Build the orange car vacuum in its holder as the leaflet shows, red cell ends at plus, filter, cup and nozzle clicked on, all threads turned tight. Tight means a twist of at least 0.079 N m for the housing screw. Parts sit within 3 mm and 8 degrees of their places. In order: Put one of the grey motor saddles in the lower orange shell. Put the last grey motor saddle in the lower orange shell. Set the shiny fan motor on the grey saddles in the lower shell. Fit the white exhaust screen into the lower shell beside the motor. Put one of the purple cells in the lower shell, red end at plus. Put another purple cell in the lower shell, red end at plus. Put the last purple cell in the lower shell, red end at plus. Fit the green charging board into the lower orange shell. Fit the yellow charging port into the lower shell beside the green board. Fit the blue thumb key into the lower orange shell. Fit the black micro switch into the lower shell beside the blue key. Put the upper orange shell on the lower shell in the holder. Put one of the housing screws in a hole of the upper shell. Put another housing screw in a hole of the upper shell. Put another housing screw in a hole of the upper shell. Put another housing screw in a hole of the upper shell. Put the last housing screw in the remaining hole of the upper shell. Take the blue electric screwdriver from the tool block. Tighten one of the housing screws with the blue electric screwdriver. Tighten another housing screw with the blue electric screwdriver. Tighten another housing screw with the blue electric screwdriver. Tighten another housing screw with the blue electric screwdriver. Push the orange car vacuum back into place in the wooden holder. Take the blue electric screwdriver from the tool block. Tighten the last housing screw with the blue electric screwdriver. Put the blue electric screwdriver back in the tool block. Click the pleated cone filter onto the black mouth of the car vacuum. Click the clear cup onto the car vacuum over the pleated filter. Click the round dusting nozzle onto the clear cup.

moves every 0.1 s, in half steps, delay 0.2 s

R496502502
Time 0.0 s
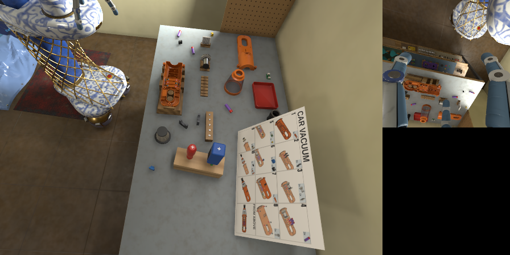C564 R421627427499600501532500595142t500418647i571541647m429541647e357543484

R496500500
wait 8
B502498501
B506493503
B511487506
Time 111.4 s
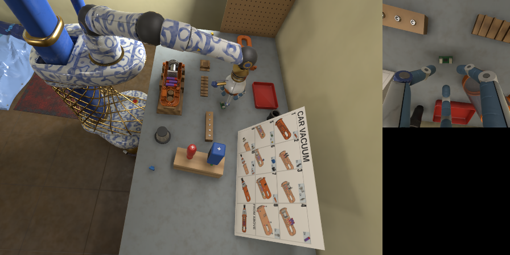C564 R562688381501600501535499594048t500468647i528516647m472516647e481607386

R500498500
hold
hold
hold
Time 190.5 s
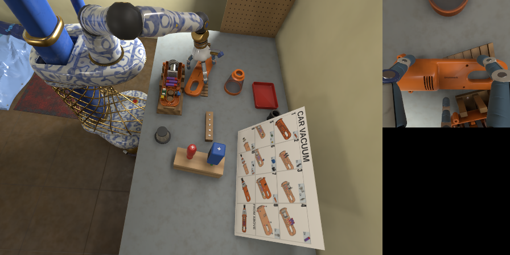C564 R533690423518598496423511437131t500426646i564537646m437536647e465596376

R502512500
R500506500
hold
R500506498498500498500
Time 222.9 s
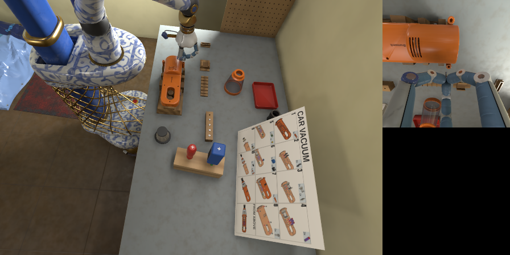C564 R510673426500600499550500587003t500490632i509505632m492505632e447571390

hold
Rt500513490i483491484m515489485
hold
hold
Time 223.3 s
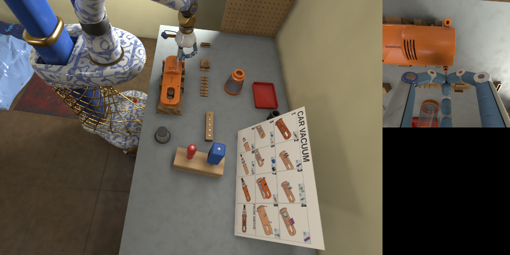C564 R509674427500600500549500587003t500490632i509505632m492505632e448572390

R498504498
R496506498
R496506498
R494506499
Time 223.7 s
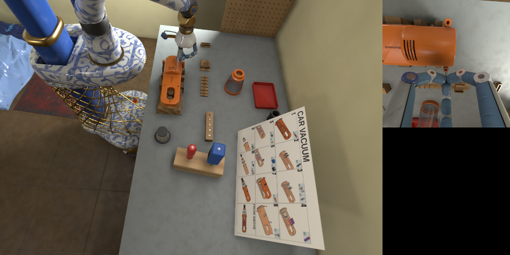C564 R509674427500600500549500587003t500490632i509505632m492505632e448572390

R496506498
R500506500
R504506502
R504506500
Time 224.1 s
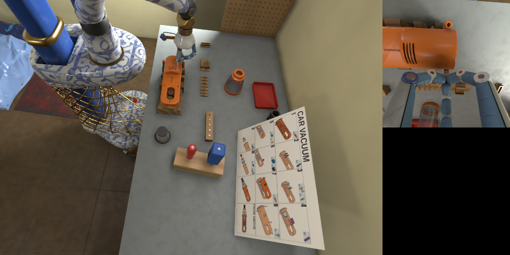C564 R508676426500600500549500587003t500490632i509505632m492505632e448572389

R502506500
R500506500
hold
hold
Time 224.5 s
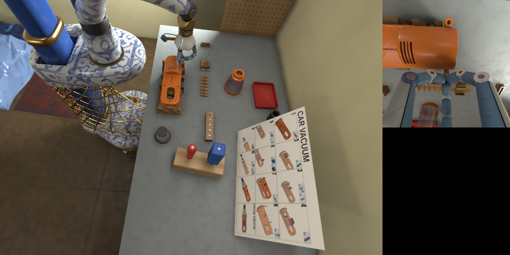C564 R509677426500600500549500587003t500490632i509505632m492505632e449572389

hold
R502504500
R502510500
R502510500
R502508500
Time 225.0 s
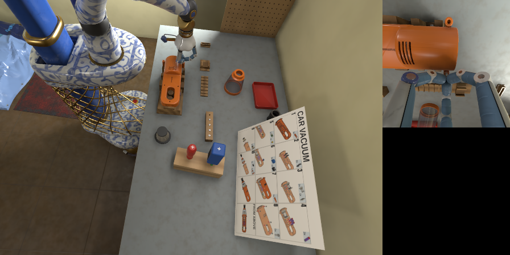C564 R509678426500600500549500587003t500490632i509505632m492505632e450573389

hold
R502502500
hold
hold
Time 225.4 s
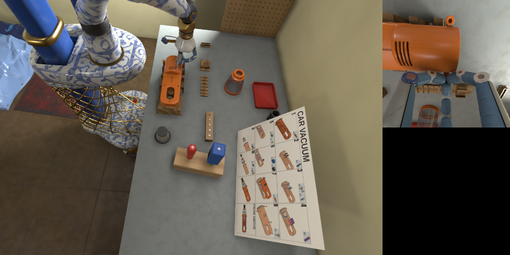C564 R509680426500600500549500587003t500490632i509505632m492504632e451574389

hold
Rt500508494i490495492m509493492
Rt500501499i499499499m501499499
Rt500499500i501500500m499500500
Rt500498500i502501500m498501500
Rt500497500
Rt500497500i503502500m497502500
Rt500494500i505503500m495504500
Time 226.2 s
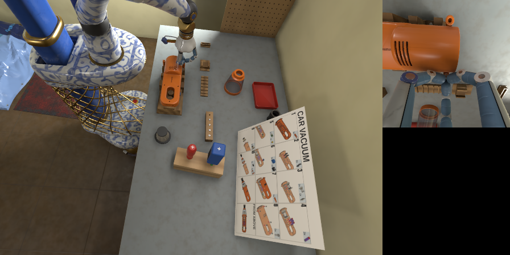C564 R509680426500600500549500587005t500489632i510505632m491505632e451574389

Rm495503501
Ri503502501
Rt500497501m498501501
R498498500
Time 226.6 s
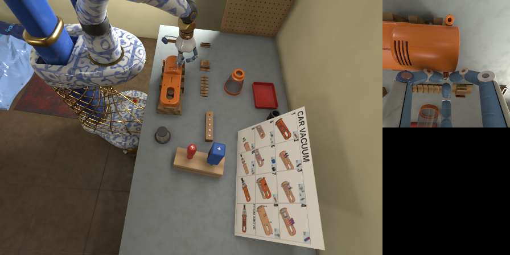C564 R509680426500600500549500587016t500484632i514508632m486508632e451574389

R498494500
R502486496500502500500
R507476487500504500500
R513478468500510500500t500501500
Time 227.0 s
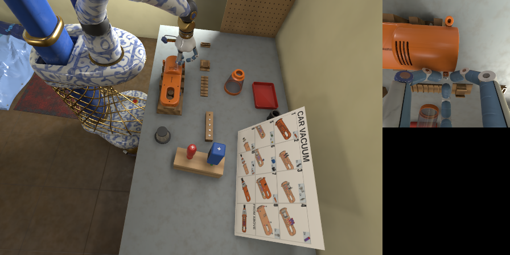C564 R509679426500600500549500587019t500482633i515508633m485508633e451573389

R524490443500518500500
R535506418500526500500e501520470
R543516401500532500500e508530463
R546520390500534498500e512534464
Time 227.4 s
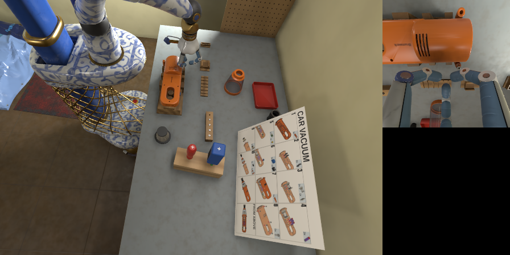C564 R513676417500600500558500581018t500482633i515508633m485508633e448573388

R548520388500536498500e516536466
R548520388498536498500e521540469
R550522388498536498500e525544471
R550522388498536498500e529548475
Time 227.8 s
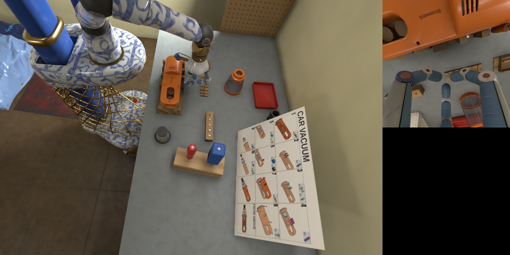C564 R523680394500600501577499564018t500482633i515508633m485508633e451581379

R548522388498536498500e532552476
R544522394498534498500e534554480
R540524407498530498500e535552486
R532528430496522498500e529548489
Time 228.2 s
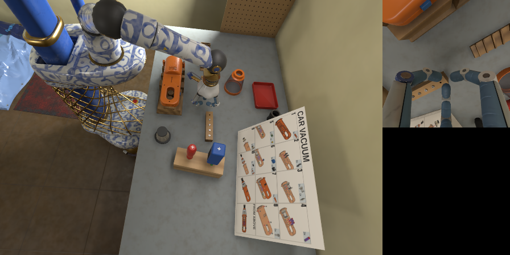C564 R534685369499600502591500541018t500482633i515508633m485508633e457592373

R520532460496512498500e519536492
R508530481498506498500e512520497
R504520496e506510497
R502512500
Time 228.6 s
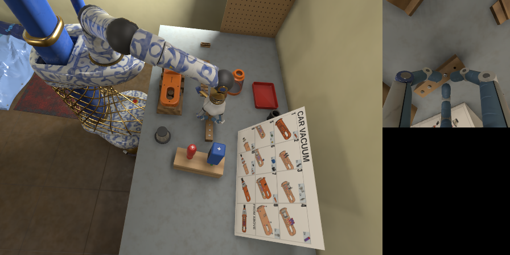C564 R540692356499600501596500527018t500482633i515508633m485508633e463603370

R500510500
R500510500
R500508500
R500506500
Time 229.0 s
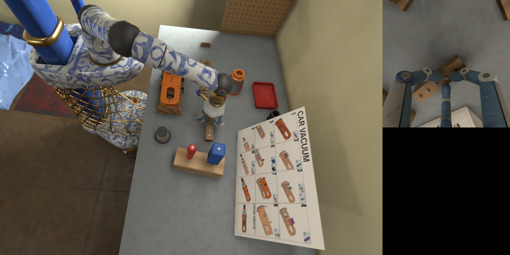C564 R540695356500600500596500527018t500482633i515508633m485508633e464604370

hold
Ri500501500
Rm499501500
Ri501501500
Rt500505500i496498500m504498500
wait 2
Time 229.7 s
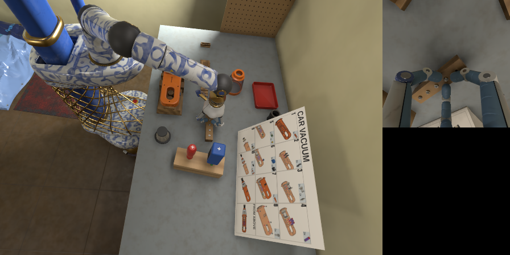C564 R540695356500600500596500527018t500483632i515509632m485509632e464605370

Rt500504501i496498501m504498501
Ri496498501m504498501
Rt500504501
Rt500499500i501500500m504497500
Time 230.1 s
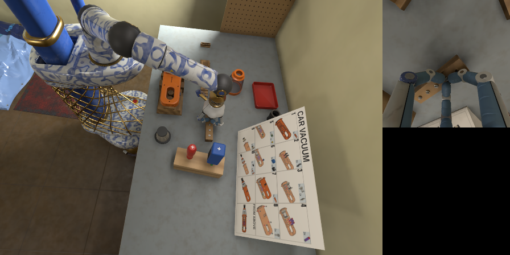C564 R540695356500600500596500527007t500489632i510506632m490506632e464605370

Rt500502498i497498497m503498497
Rt500503497i495497496m504497496
Rm503498497
R500500500
R500494500t500503499
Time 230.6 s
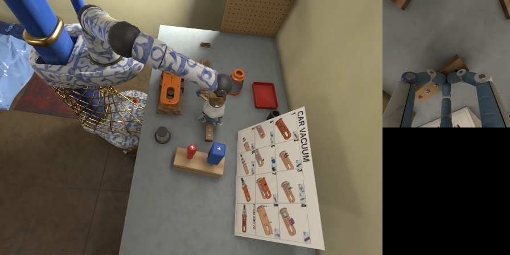C564 R540695356500600500596500527004t500490632i509505632m492505632e464605370

R500488500
R500482500
R500478502t500504498i495497497m505498497
R500476502t500504497i495496496m506497496
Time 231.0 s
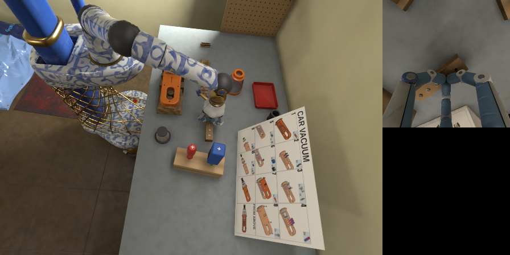C564 R540694356500600500596500527003t500490632i508505632m492504632e464604370

R498470502
R496460504t500505496i493495495m507496495
R486444516500504500500
R470424540500506500500t500506496i492495494m509496494
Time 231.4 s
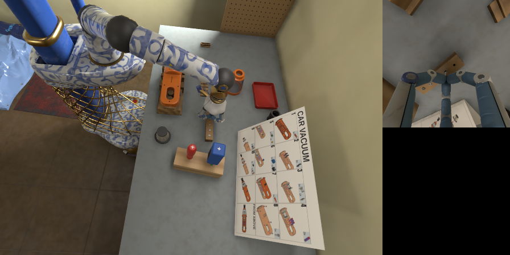C564 R540688356500600500596500527003t500490632i508505632m492505632e463601371

R455420561500508500500t500507495i491494493m509495493e450424524
R442430577500510502500e441422531
R435448584502512502500t500508494i490494492m511495492
R430466592502514502500i489493491m511494491
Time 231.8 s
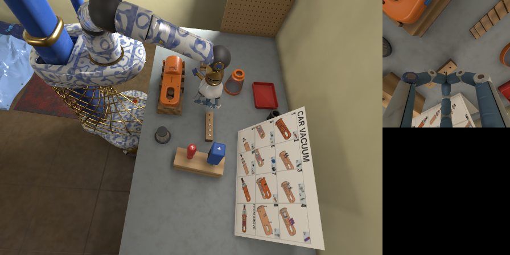C564 R532672366501600499598499522003t500490632i508505632m492504632e455588375

R426480597502514502500
R424492597502514502500t500509493i488492490m513494490
R424498597502514502500e452450560
R424502597502514504500t500511492i487492489m514493489
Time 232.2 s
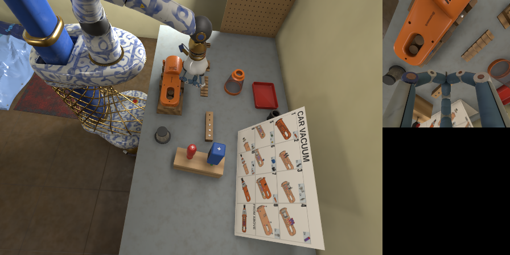C564 R517665386501600499599499512003t500490632i508505632m492504632e443572386

R426504597502514504500i486491488m514493488
R427506599504514502500t500512491m515492487
R428512595504512502500i485491487e462466593
R435518584502512502500t500512490i484490486m516491486e470476590
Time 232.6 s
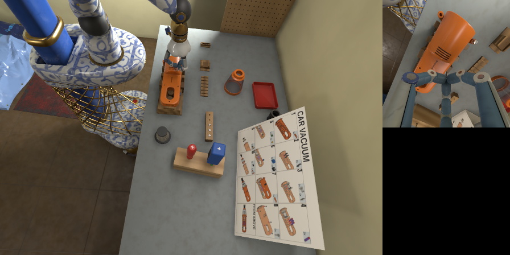C564 R501666407500600499600500502003t500491632i508505632m492504632e432561402

R444524573502510502500e478484569
R460528553502508502500t500513489i483490485m517491485e491494531
R477530529
R489522513
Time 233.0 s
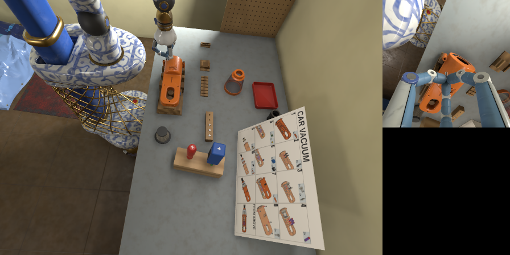C564 R487670424500600499600500493003t500490633i508505632m492504632e425555422

R495510507
hold
hold
hold
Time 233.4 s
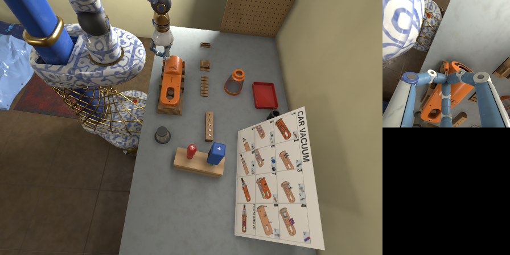C564 R485674427500600500600500493003t500491632i508505632m492504632e427555423

R498506504
R497510506
R498508502
R502506498
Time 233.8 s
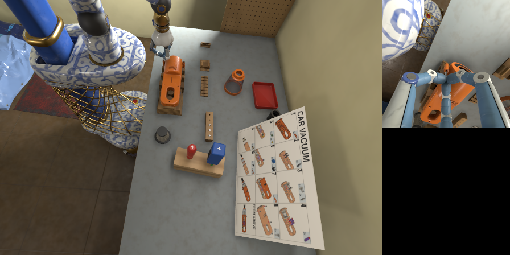C564 R485675428500600500600500493003t500491632i508505632m492504632e427555422

R502506498
R502506498
R500506500
R500506500
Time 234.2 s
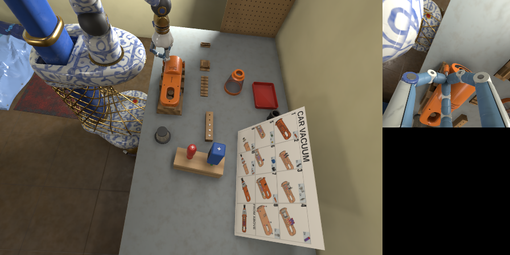C564 R485677427499600500600501493003t500491632i508505632m492504632e428555419

hold
hold
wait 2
R502504500
R502508500
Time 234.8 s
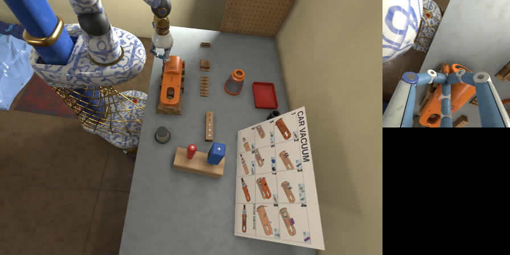C564 R485678427500600500600500493003t500491632i508505632m492504632e430556418

R502510500
R500510500
R500506500500500498500t500514488i484489484m518491484
hold
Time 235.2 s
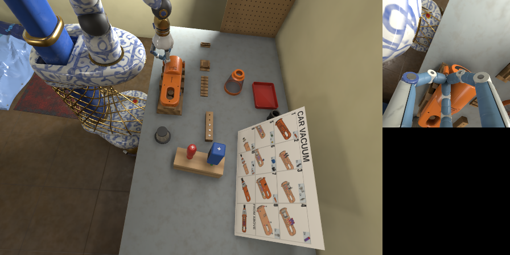C564 R485679427499600500600501493003t500491632i508505632m492504632e431556415

hold
hold
hold
hold
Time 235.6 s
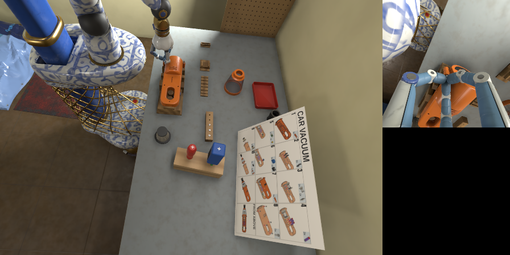C564 R485680427500600500600500492003t500491632i508505632m492504632e431556416

hold
Rt500511492i487491489m514493489
Rt500504498i495497497m505498497
Rt500499500i501500500m499500500
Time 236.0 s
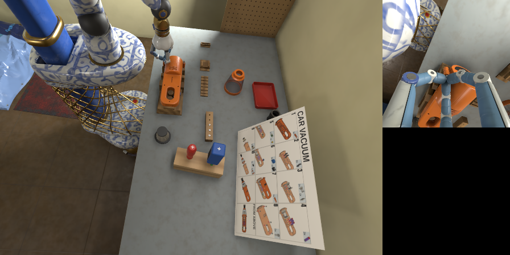C564 R485680427500600500600500492003t500491632i508505632m492504632e431556416

Rt500498500i501501500m499501500
Rt500497500i502501500m498501500
Rt500497500i503502500m497502500
Rt500494500i505503500m494504500
Ri505503500m492505501
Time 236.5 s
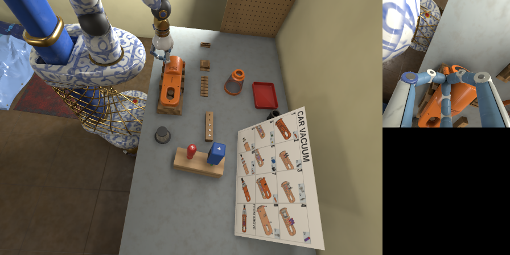C564 R485680427500600500600500493005t500489633i509505632m491504632e431556415

Rm492505501
Rm494505502
Rm495504501
R500496500m497504502
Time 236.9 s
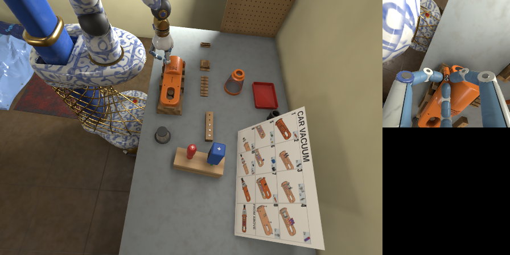C564 R485680427500600500600500493017t500483633i514508632m486507632e431556415

R502490498
R503480494m500501501
R508472485m503498500
R520474466500496502500m503497499
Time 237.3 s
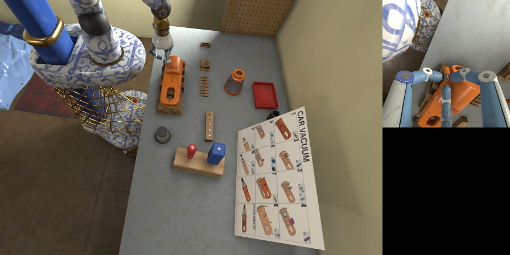C564 R485679427500600500600500493021t500483633i515509632m482511633e430556417

R532480442500494502500
R545484418500492500500
R554488405500490498500
R561494399498488500500
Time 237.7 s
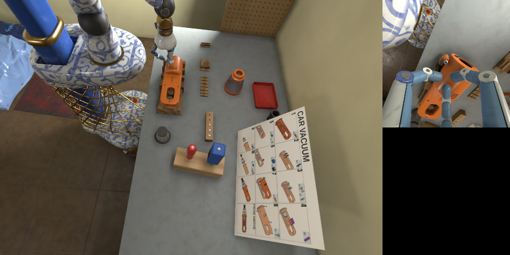C564 R489673420500600500600500495019t500483633i515509632m484509633e429556414

R563496396498488500500e531540414
R565502396498490498500e531546420
R563508398498490498500e536550429
R567516402498490498500e543556435
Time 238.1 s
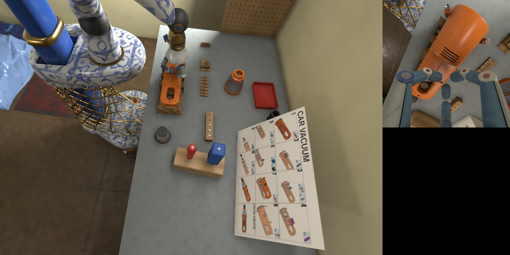C564 R502672399499600501600501503019t500483633i515509632m484509633e435563396

R570524404498492498500e550562440
R572530407496492498500e552568448
R572536409496492498500
R573540411498492498500
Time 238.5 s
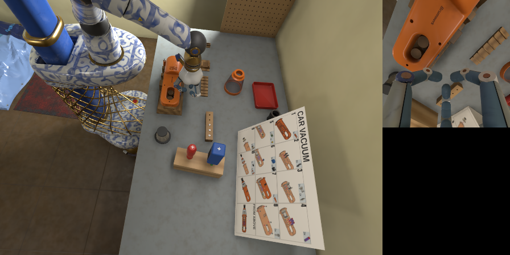C564 R517675377499600502599500510019t500483633i515509632m484509633e444576381

R571542416498494498500
R559542431496494498500
R546542446
R530538466498498496500
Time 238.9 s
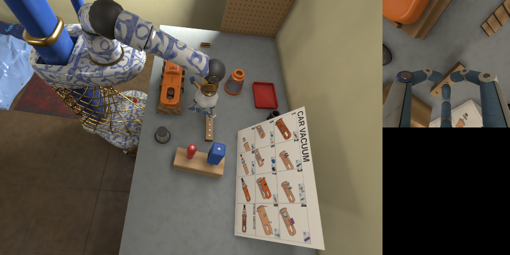C564 R532684358499600502599501516019t500483633i515509632m484509633e457594372

R516534484
R508522495
R502514500
R500510500
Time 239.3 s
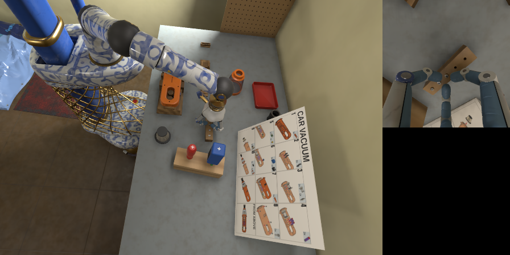C564 R539692350500600501598500518019t500483633i515509632m484509633e464604370

R500508500
R500508500
R500508500
hold
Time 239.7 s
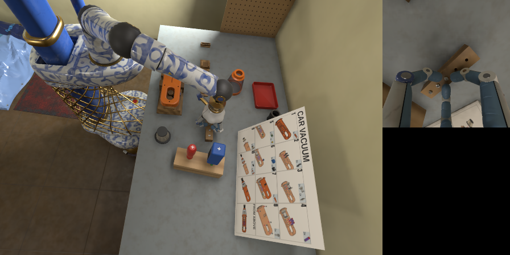C564 R539695350500600500598500518019t500483633i515509632m484509633e464605370

R500504500
Ri501500501
Rt500499501m501500501
Rt500502501i499499501m502499501
Rt500504501i496498501m504498501
Rm504498500
Rt500504500i496497500m504497500
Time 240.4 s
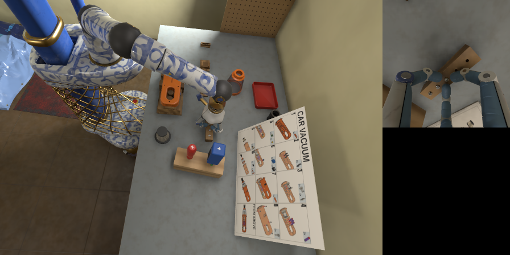C564 R539695350500600500598500518017t500484632i514508632m486508633e464606370

Rt500504500i496497500m504497500
Rt500504500i496497500m504498500
Rt500504500i496498500m504498500
Rt500501499i497499498m503499498
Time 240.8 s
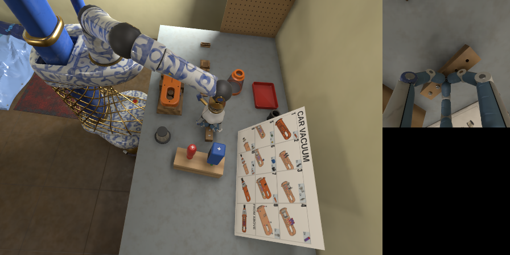C564 R539695350500600500598500518006t500489632i509505632m490505632e464606370

Rt500502498i496498497m504498497
hold
R500502500
R500496500
R500490500
